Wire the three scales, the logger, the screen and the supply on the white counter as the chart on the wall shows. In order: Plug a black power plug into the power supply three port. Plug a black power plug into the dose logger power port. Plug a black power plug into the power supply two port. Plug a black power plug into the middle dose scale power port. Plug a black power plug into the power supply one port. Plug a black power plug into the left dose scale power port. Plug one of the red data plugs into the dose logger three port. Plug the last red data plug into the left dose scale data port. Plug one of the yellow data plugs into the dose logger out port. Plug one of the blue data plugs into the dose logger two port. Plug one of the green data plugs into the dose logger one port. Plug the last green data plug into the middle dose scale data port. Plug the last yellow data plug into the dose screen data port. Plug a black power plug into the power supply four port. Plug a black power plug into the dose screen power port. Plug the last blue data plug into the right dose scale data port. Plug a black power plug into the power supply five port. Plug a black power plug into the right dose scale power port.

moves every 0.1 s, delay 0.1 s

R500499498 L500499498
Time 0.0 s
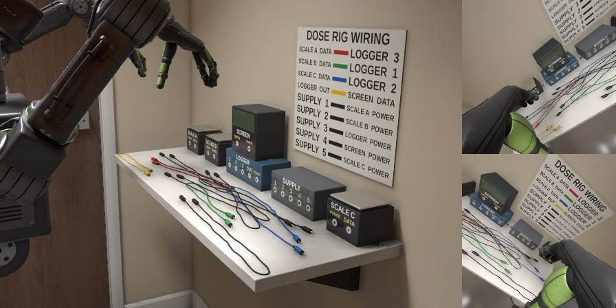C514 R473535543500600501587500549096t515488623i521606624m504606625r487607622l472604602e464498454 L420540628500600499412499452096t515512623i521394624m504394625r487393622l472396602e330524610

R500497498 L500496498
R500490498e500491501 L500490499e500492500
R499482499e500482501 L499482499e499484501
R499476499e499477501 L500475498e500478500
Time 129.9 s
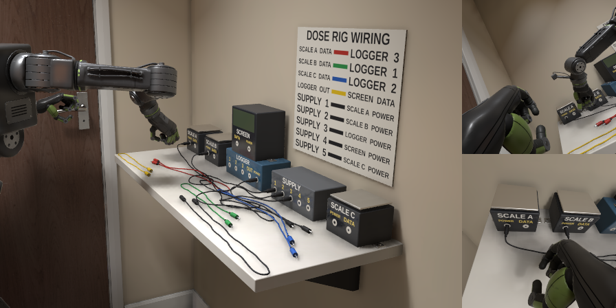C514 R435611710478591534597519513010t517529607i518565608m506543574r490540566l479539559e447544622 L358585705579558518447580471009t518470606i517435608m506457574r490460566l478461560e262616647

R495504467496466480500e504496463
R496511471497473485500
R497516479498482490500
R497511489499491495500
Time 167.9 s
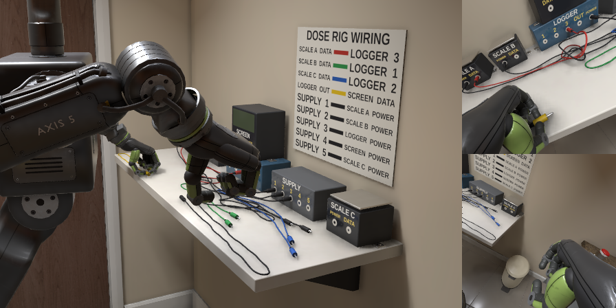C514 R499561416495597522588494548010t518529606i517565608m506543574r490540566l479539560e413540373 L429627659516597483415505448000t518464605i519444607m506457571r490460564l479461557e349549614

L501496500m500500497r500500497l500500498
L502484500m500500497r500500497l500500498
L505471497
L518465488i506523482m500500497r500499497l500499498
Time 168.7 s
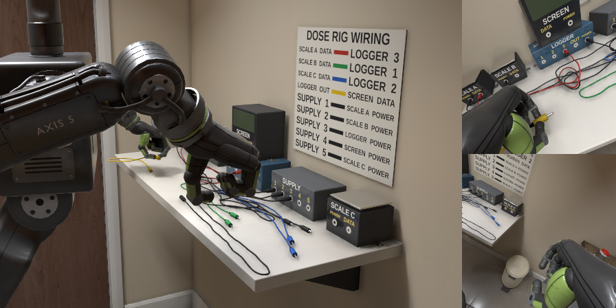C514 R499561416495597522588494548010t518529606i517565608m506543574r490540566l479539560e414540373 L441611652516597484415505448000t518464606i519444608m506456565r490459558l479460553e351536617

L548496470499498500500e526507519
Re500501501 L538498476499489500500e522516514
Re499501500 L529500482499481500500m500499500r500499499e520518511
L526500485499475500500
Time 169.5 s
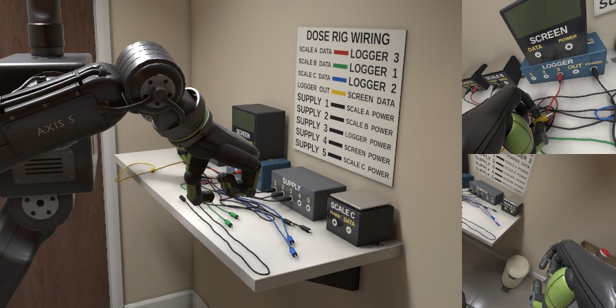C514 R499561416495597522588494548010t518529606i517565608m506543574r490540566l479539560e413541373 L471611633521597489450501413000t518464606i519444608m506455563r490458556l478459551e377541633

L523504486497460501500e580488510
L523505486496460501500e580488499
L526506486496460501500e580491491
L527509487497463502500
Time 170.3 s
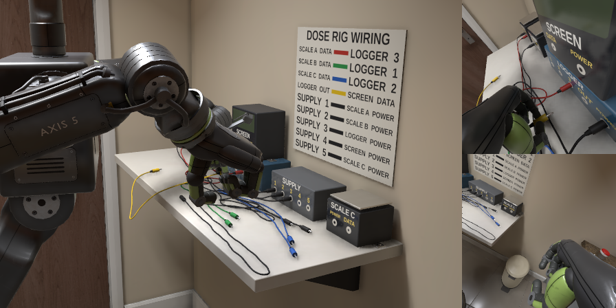C514 R500561416494597522588494548010t518529606i517565608m506543574r490540566l479539560e413540373 L493617625521598504546494411000t518464606i519444608m506455563r490458556l478459551e433538632

L499499501500500499500
L499499500
hold
hold
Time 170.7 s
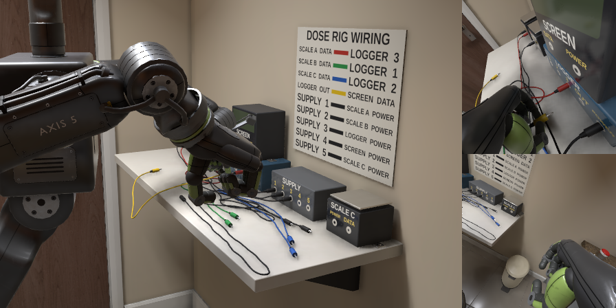C514 R500561416494597522588494548010t518529606i517565608m506543574r490540566l479539560e413540373 L493618625521598504547494412000t518464606i519444608m506455563r490458556l478459551e434538631

hold
Lt502477484i506523480r500499500
hold
hold
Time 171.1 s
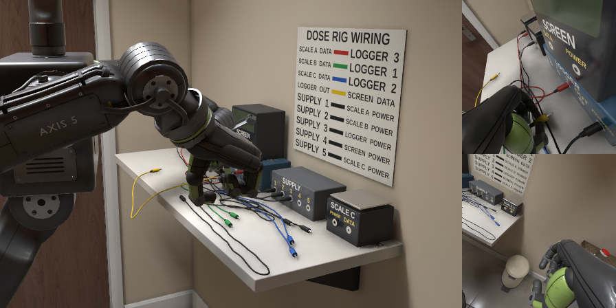C514 R500561416494597522588494548010t518529606i517565608m506543574r490540566l479539560e413540373 L493618625521598504547494412000t518464606i519444608m506455563r490458556l478459551e434538631

hold
hold
hold
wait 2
L507500505500501500500
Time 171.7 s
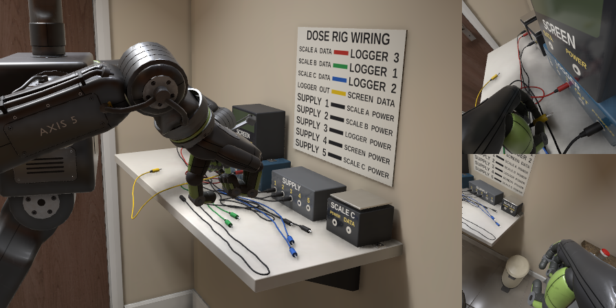C514 R500561416494597522588494548010t518529606i517565608m506543574r490540566l479539560e413540373 L493618625521598504547494412000t518464606i519444608m506455563r490457556l478459551e434538631

L515502510500502500500
L518503511
L517503510500501500500
L515504508500501500500
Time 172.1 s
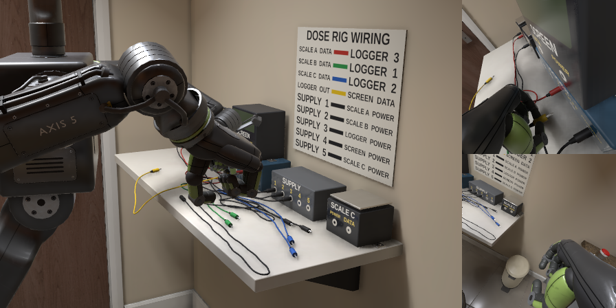C514 R500561416494597522588494548010t518529606i517565608m506543574r490540566l479539560e413540373 L498619629521598504546494411000t518464606i519444608m506455563r490457556l478459551e437539630

L512506507500501500500
L509505505
L506502504
L506500503
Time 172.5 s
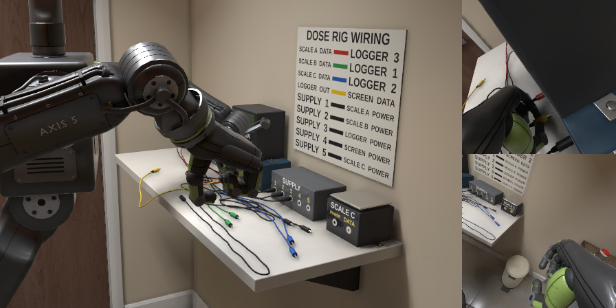C514 R500561416494597522588494548010t518529606i517565608m506543574r490540566l479539560e413540373 L504621632521598503545494411000t518464606i519444608m506455563r490457556l478459551e441541628

L505499503e506497497
L503499502
L501498501
hold
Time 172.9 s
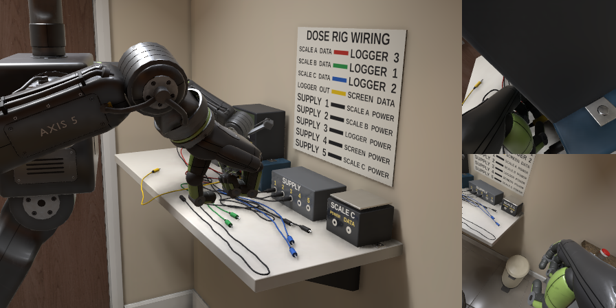C514 R500561416494597522588494548010t518529606i517565608m506543574r490540566l479539560e413541373 L506622633521598503545494411000t518464606i519444608m506455563r490457556l478459551e443540627

hold
L504499501500497500500
L507499502500494500500
L510498502500492500500
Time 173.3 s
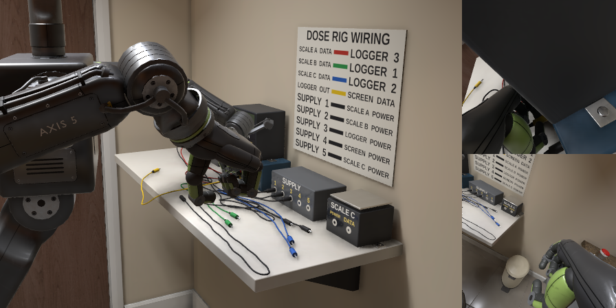C514 R500561416494597522588494548010t518529606i517565608m506543574r490540566l479539560e413541373 L507622633521598504546494412000t517464606i519444608m506455563r490457556l478459551e443540627

L511499503500491500500
L512498504500492500500
L513498504499494500500t505478486i506524480
L513499504499496499500t507477484i506523482
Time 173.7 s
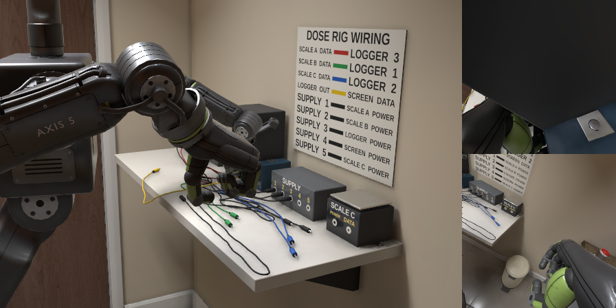C514 R499561416495597522588494548010t518529606i517565608m506543574r490540566l479539560e414541373 L509622634519598506557494418000t515463605i519444608m506455563r490457556l478459551e448542624

L511499503500500499500
L506499501500505499500
L502498501500509499500
L502498500500507499500
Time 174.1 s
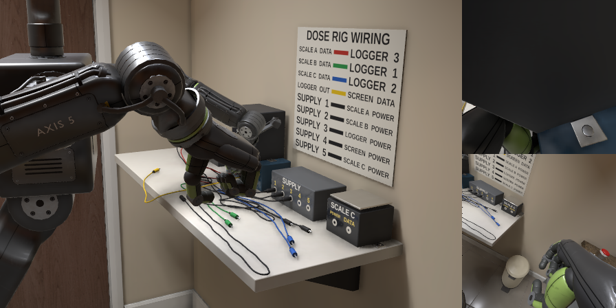C514 R499561416495597522588494548010t518529606i517565608m506543574r490540566l479539560e413541373 L510622634519598506558494418000t514463605i518444608m506455563r490457556l478459551e448542623

hold
hold
L501499500t504482489i504519487
L498499499t501493497i501507497
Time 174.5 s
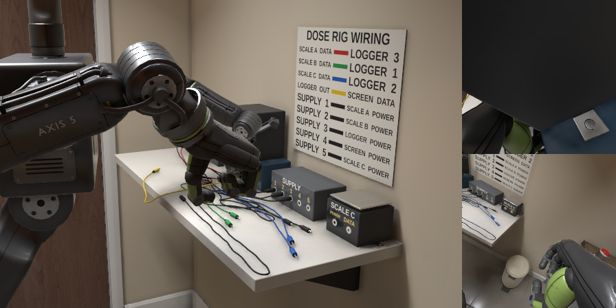C514 R499561416494597522588494548010t518529606i517565608m506543574r490540566l479539560e413541373 L510622634520598505553494415000t515463605i519444608m506455563r490457556l478459551e447541625

Lt500501500i500499500
Lt500503500i500497500
Lt500506501i500496499
L497497499t501509502i499492499m500501505r500501502l500500503
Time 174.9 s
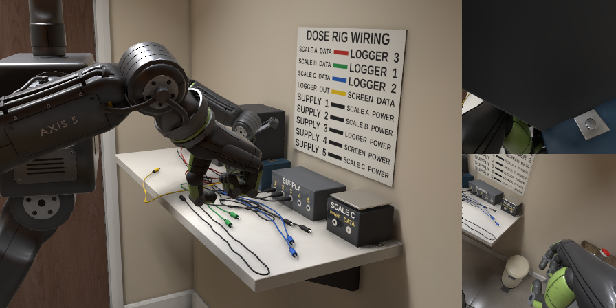C514 R500561416494597522588494548010t518529606i517565608m506543574r490540566l479539560e413541373 L509622634521598505552493415002t515465606i518442609m506455563r490457556l478459551e446541625

L489489496t502505501i499492499m500502507r500502506l500501503
L480481489500501500500t502504500i499496499m500502507r500501504l501502506
L471478478501505500500t502500499m500500506r500501503l500501503e479486512
Re500499500 L467479466501510500500i500502500m500500505r500500502e479486511
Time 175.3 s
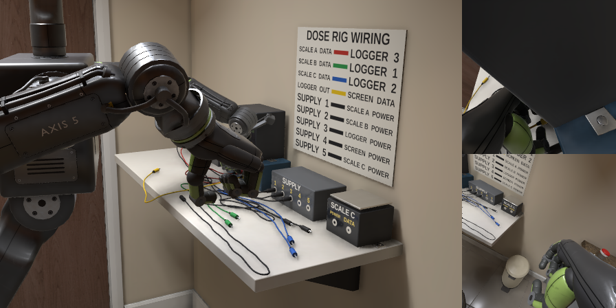C514 R500561416494597522588494548010t518529606i517565608m506543574r490540566l479539560e413541373 L505617632520598505552493415011t517472607i517434608m506457569r490459561l478460554e442539627

L481483454501517499500t500499500l500500502e492490504
L498489446502523499500r500500502e508495496
L512490442502528499500r500500502e520496489
L518494443502532500500r500500502l500500502e524497486
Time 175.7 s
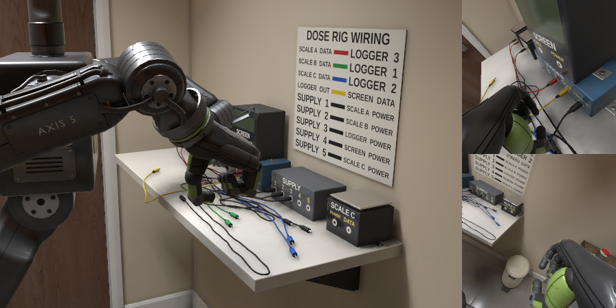C514 R499561416494597522588494548010t518529606i517565608m506543574r490540566l479539560e413540373 L498610613523597502530495405010t517471606i518435608m506457574r490459563l478460557e439535629

L522496444502534499500r500500502e525494485
L523497445502536499500e524494484
L525499447502537499500r500501501l501501501e523498482
L526500447502537499500r500501501e521498483
